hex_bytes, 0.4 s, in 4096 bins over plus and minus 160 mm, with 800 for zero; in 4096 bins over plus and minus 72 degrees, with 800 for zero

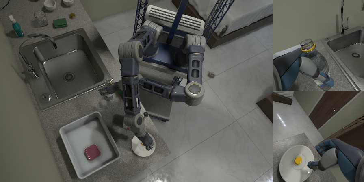R 182 1115 237, 5 100 5, 67 0 -74, 46, tips 13 10 104, 18 69 105, 3 69 106, -11 69 102. L -56 1116 561, -38 84 40, 80 7 60, 81, tips 12 11 103, 18 -90 104, 3 -90 105, -11 -90 102. Camera 1243, 10 89 44, 99 -11 0

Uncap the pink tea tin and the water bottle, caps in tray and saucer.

7FF7FF8008008008006D38008008008008008008008008008008008006667DF58C800800800000800800800800800800800800800800800800
